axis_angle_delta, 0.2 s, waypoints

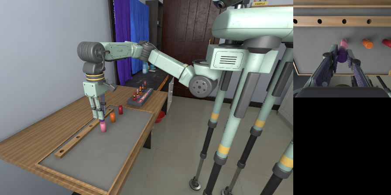R 635 266 110, 1 0 -100, -4 -100 -1, 21. Base. Camera 313 681 419, 25 -87 -43, -96 -29 1

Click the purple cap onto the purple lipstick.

position: -0.5 -5.6 0.6; rotation: -0.67 0.74 0.00 0.6; gripper: 1.3
base: 0.0 0.0 0.0
